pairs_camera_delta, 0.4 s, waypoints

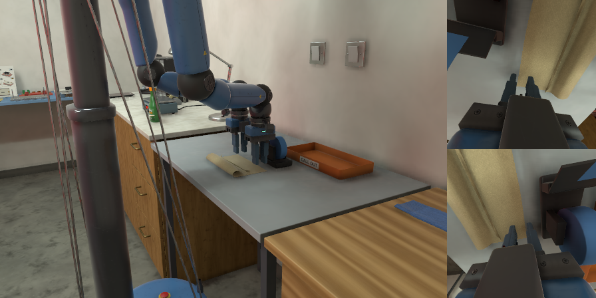R 125 38 1265, 2 96 28, 90 -14 41, 23. L 63 1 1395, 3 96 28, -90 14 -40, 23. Base. Camera 426, -2 -96 -28

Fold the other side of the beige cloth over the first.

R: position x=+0 y=+19 z=+6 rotation rx=+0.2 ry=+0.1 rz=-0.2 grip=-8 | L: position x=+0 y=+17 z=+5 rotation rx=+0.0 ry=+0.0 rz=-0.2 grip=-8 | base forward=+1 left=+1 turn_left=+0.0
